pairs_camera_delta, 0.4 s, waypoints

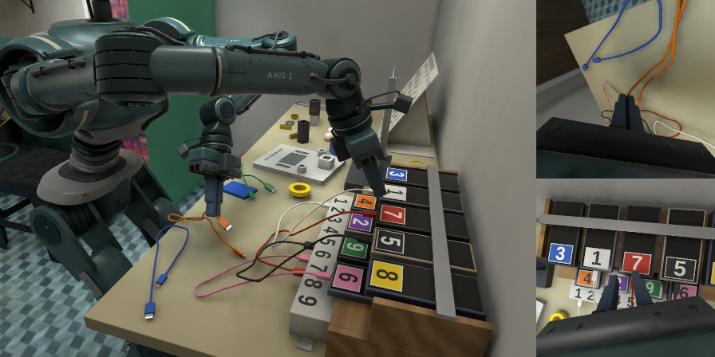R 193 12 702, 42 81 41, 2 45 -89, 24. L -112 66 804, -2 98 -17, 63 15 76, 3. Base. Camera 503, 1 -89 -45

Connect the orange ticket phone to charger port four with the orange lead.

R: position x=-1 y=+0 z=+0 | L: position x=+7 y=-19 z=-4 rotation rx=-12.2 ry=-5.4 rz=+11.4 grip=-3 | base forward=+0 left=+0 turn_left=+0.0
